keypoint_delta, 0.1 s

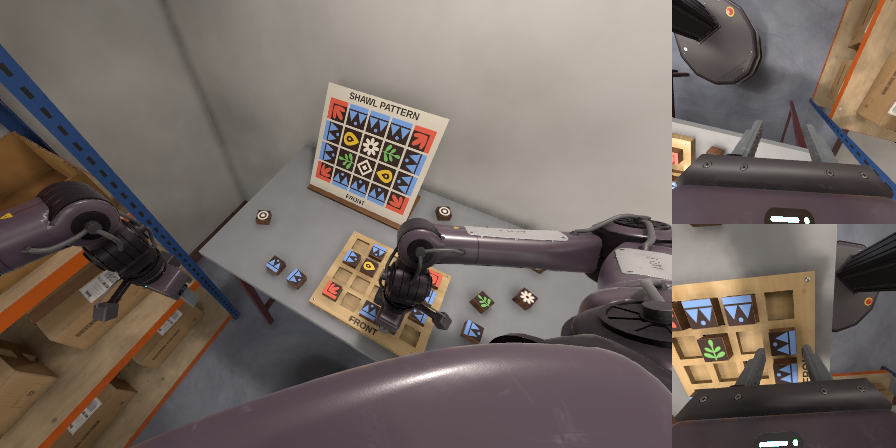R 127 659 200, 0 100 0, -50 0 -86, 53. L -341 574 222, 0 100 0, -94 0 34, 60. Base. Camera 1517, 0 81 58, 100 0 0

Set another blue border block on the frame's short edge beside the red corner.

R469493515505501506496501495 L500500500 B500500500
